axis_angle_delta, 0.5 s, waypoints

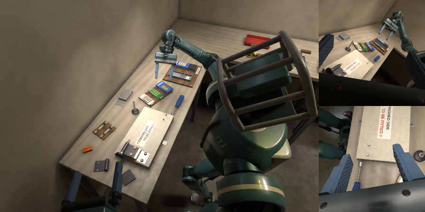R 343 -367 257, 7 70 -71, 100 -3 7, 62. L 461 228 425, 12 -99 -7, -93 -13 33, 110. Base. Camera 280 416 894, 8 -67 -74, -100 -10 -1

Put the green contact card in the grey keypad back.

right position: 2.6 -6.9 -8.0; rotation: -0.68 -0.08 0.73 33.2
left position: 0.0 0.0 0.0
base: 0.0 0.0 0.0
